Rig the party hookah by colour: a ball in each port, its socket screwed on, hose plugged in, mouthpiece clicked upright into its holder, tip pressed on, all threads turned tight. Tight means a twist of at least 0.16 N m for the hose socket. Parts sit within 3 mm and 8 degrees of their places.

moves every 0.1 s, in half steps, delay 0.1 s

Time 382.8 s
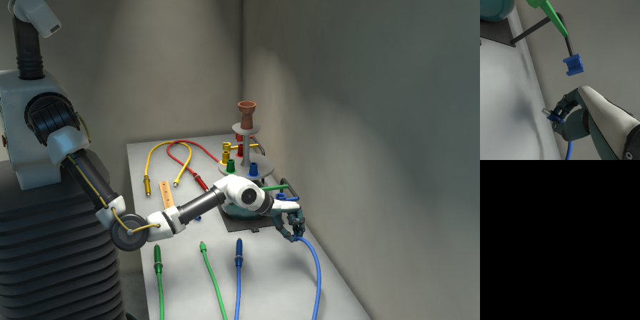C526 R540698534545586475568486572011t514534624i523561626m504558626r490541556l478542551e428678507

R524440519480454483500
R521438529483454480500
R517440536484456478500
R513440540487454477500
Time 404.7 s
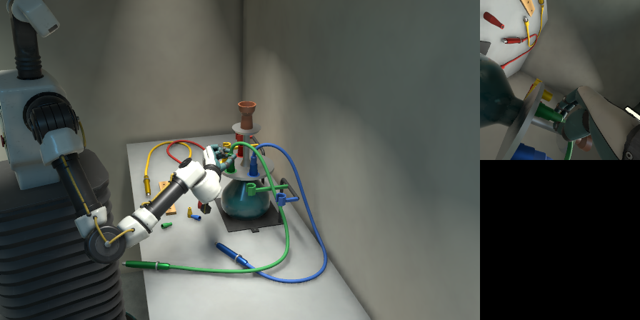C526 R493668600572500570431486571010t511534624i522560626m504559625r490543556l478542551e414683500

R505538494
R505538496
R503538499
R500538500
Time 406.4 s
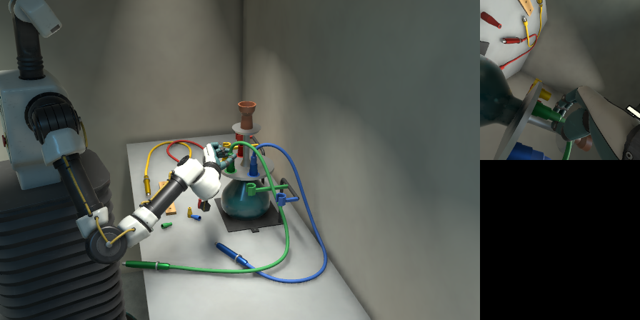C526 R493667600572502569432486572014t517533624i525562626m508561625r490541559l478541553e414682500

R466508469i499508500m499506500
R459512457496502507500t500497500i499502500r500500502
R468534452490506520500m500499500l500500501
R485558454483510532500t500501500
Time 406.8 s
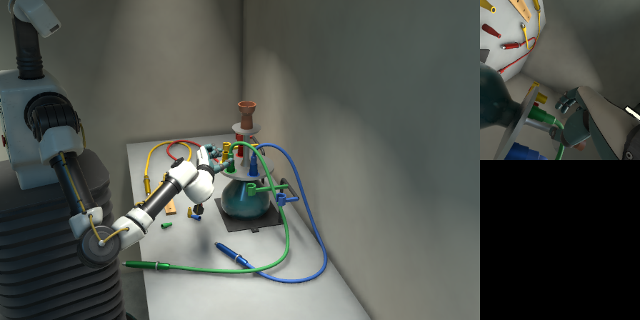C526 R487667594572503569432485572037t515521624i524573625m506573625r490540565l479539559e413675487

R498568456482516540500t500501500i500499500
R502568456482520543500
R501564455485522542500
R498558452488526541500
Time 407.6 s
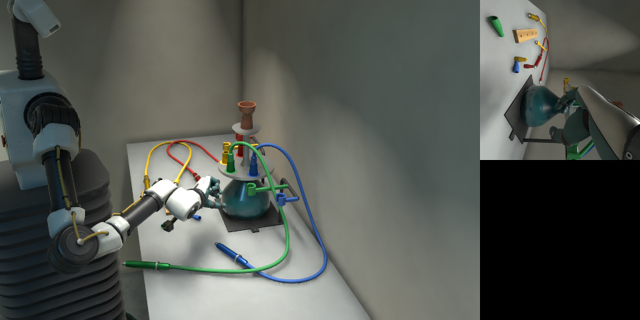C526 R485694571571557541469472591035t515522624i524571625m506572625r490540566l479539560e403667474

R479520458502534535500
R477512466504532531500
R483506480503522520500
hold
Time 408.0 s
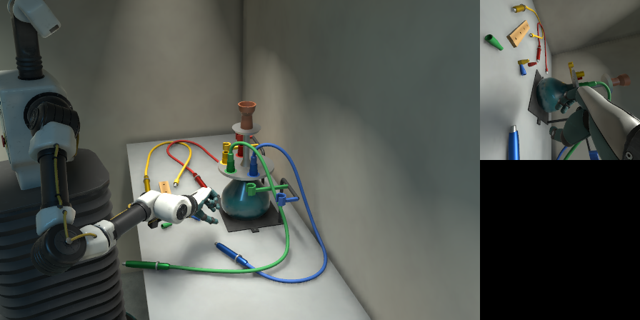C526 R480700561562574526499467594035t515522624i524571625m506572625r490540566l479539560e397663469

hold
hold
hold
hold
R503500504
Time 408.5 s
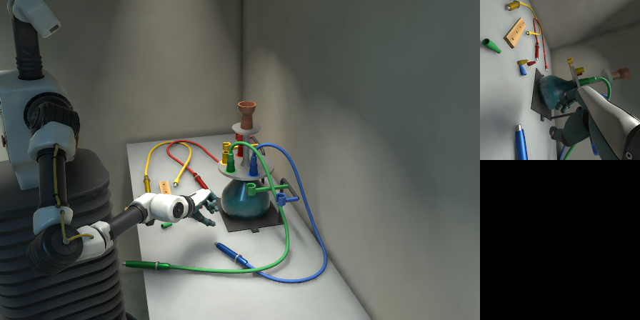C526 R480701560561576524504467594035t515522624i524571625m506572625r490540566l479539560e396663469

hold
hold
hold
B500501500
B502506504
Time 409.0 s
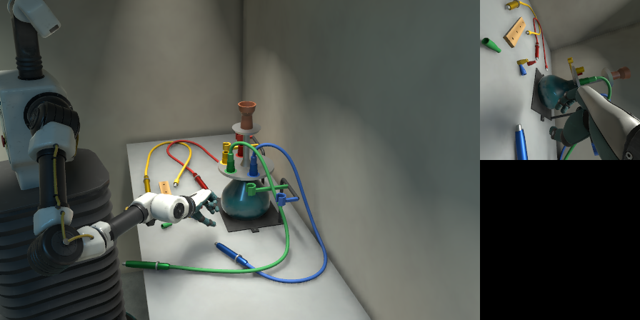C526 R480701560561576524504467594035t515522624i524571625m506572625r490540566l479539560e396663469

B506517510
B511529518
B515540524
B518549529
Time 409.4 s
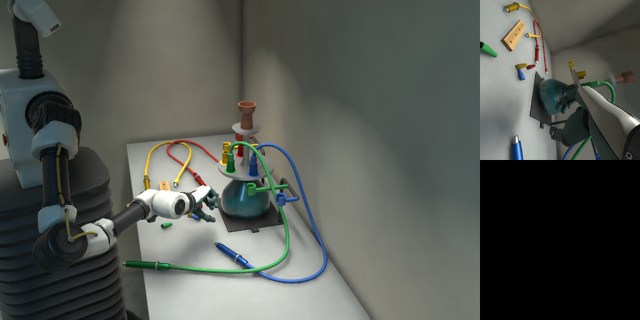C526 R479701569560575527501466594035t515522624i524571625m506572625r490540566l479539560e397664478

B520557534
B521560536
B522561537
B521560536
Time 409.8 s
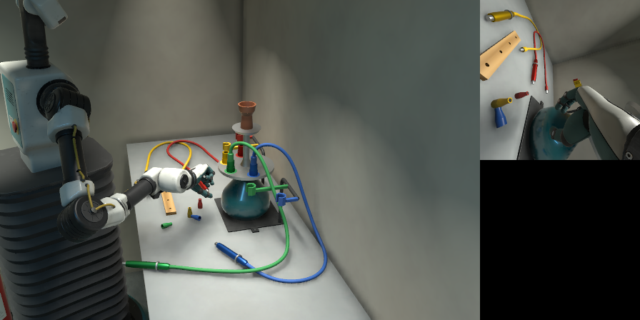C526 R474701607557576532492467594035t515522624i524571625m506572625r490540566l479539560e402664506

B519555534
B517548530
B515540525
B511530518
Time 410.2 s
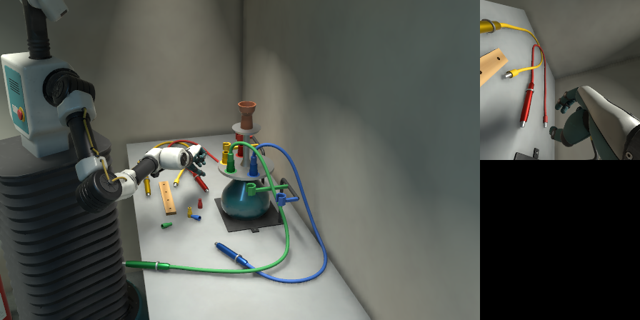C526 R465701644554576537483467593035t515522624i524571625m506572625r490540566l479539560e404663536

B506518511
hold
hold
hold
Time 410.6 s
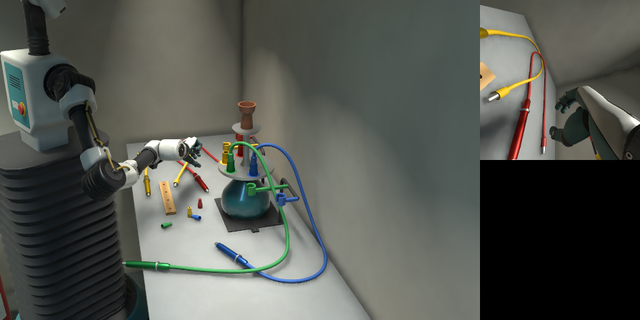C526 R461701658552576539479467592035t515522624i524571625m506572625r490540566l479539560e404663547

hold
hold
hold
hold
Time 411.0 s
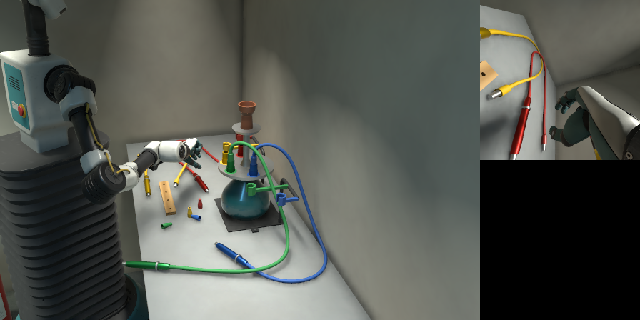C526 R461701656552576539479466592035t515522624i524571625m506572625r490540566l479539560e403663547

hold
hold
R520504501502516510500
R539512502502532521500
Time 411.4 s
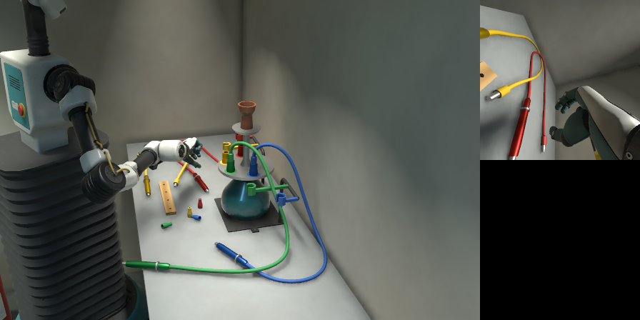C526 R461701657552576539479466592035t515522624i524571625m506572625r490540566l479539560e403663547

R546516506503538529500
R545516510505538530500
R538516513507538531500
R532516517509538531500
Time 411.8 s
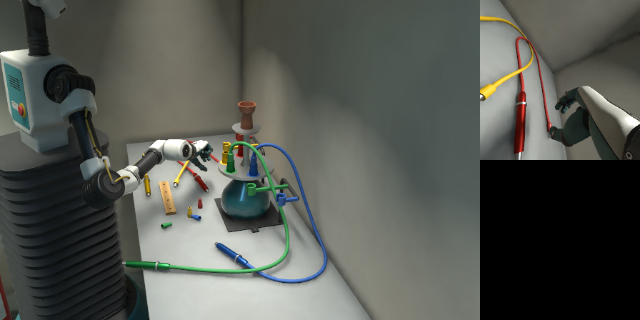C526 R470704657546584529509463592035t515522624i524571625m506572625r490540566l479539560e400675556

R525512522509538531500
R520512526509536531500
R515510532509534534500
R512510538511534535500
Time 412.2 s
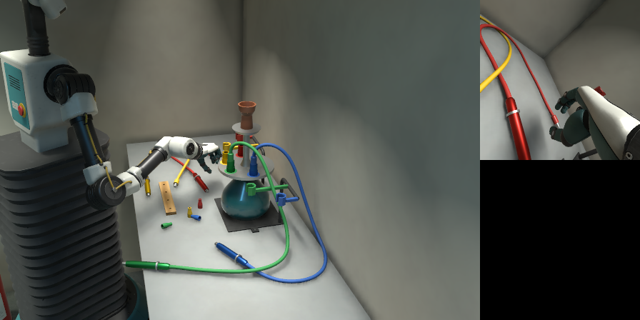C526 R475708661532592524542463583035t515522624i524571625m506572625r490540566l479539560e397686571

R510508541511534535500
R512508542509534531500
R520508540503538529500
R531512532497540523500
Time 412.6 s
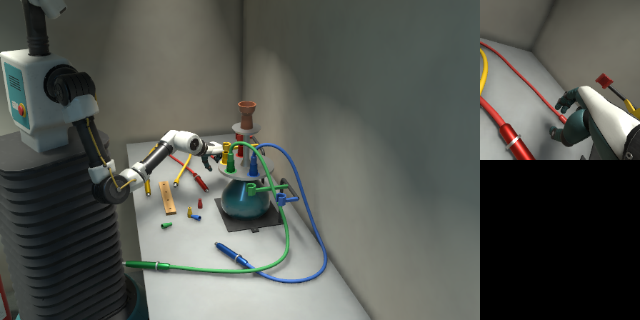C526 R477711669514596526569472567035t515522624i524571625m506572625r490540566l479539560e396693589

R547514518486542513500
R557514503478540504500
R558508492471536499500
R550504485470530493500
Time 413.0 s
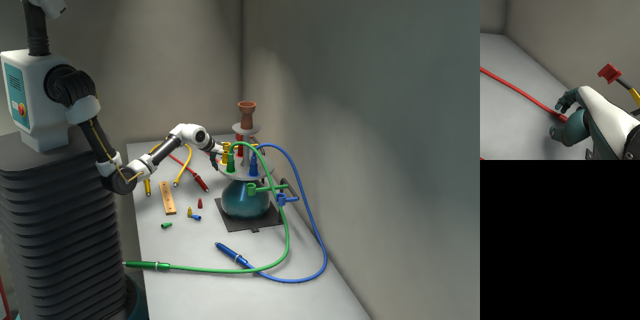C526 R487715673509598515588485545035t515522624i524571625m506572625r490540566l479539560e399694609

R531500489479518493500
hold
hold
hold
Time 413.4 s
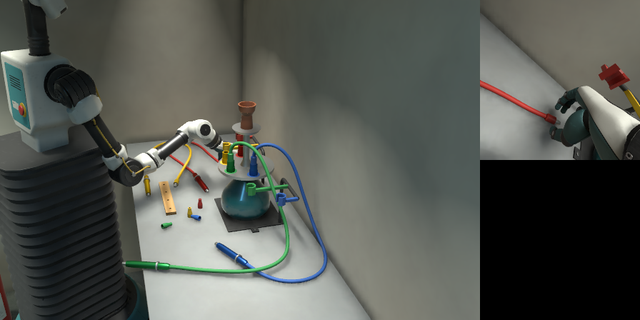C526 R494716670512599499594488533035t515522624i524571625m506572625r490540566l479539560e402692619

R498496499
hold
R498496499
R497494496
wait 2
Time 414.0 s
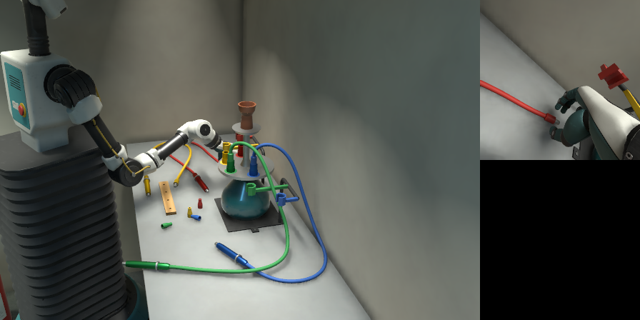C526 R494715670513599499593488534035t515522624i524571625m506572625r490540566l479539560e402692618

hold
R504512509500502500500
R510526516500504500500
R510532516
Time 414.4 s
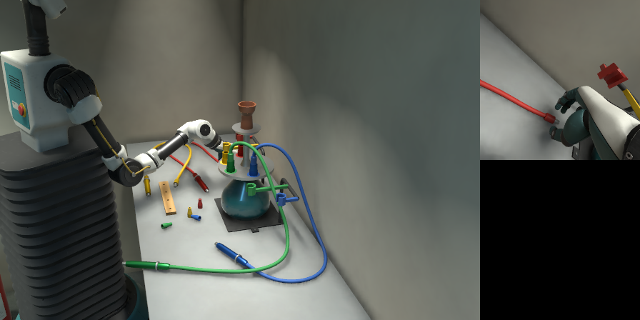C526 R494716670513599499594488533035t515522624i524571625m506572625r490540566l479539560e402692619

R508530511501502498500
R504528505
R502526501
R498514499
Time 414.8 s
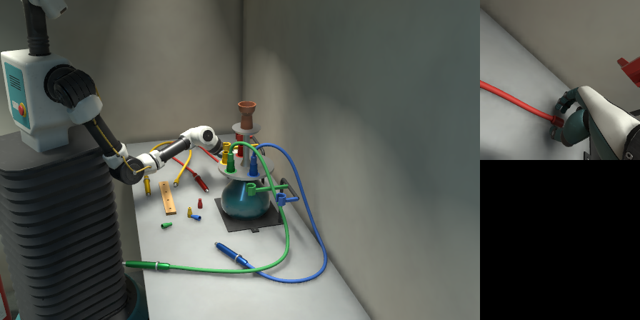C526 R497724673513599499594488531035t515522624i524571625m506572625r490540566l479539560e402691621

R498504499
hold
hold
Rt500504500i500496500m500496500
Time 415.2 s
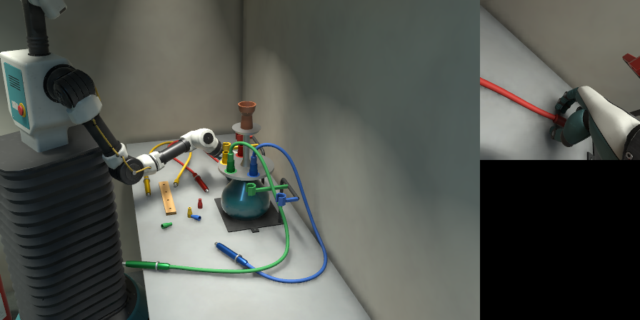C526 R497725673513599499594488531035t515522624i524571625m506572625r490540566l479539560e402691621

hold
Ri500496500m500496500
Rt500504500i500496500m500496500
Rt500504500i500496500m500496500
